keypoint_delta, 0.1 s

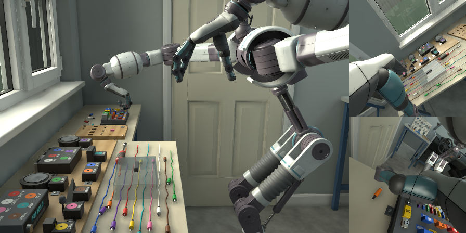R -306 449 1886, 3 100 -1, 100 -3 -8, 0, tips 116 60 78, 27 76 136, 9 54 93. L 85 118 921, 0 100 0, 100 0 -1, 119, tips 22 14 152, 30 -130 154, 6 -130 154. Base. Camera 487, 0 25 97, 100 0 0

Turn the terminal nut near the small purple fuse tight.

R489500496495500501504500508t500500500i500500500m500500500 L501500500499500501499499501 B500500500
